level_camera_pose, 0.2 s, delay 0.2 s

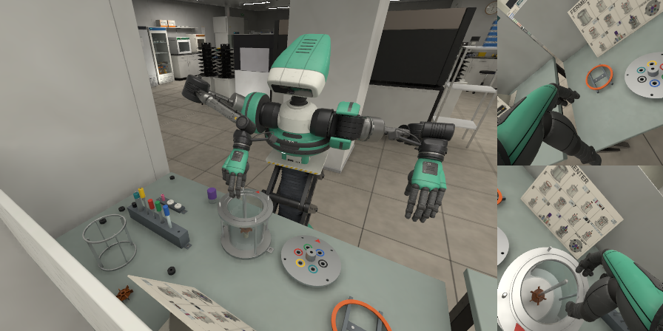R -35 467 631, -3 100 -2, -31 -3 -95, 54, tips 15 14 125, 24 82 125, 6 84 125, -10 41 66, -21 39 60. L 476 441 518, 0 100 0, 46 0 89, 96, tips 15 12 123, 21 -106 124, 4 -106 125, -13 -107 122, -28 -104 102. Base. Camera 703, 0 51 86, 100 1 0
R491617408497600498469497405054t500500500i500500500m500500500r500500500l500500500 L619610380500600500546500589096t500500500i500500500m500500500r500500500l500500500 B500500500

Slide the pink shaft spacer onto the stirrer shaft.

R469619420497600498460497408035t500509500i500488500m500487500l501500500
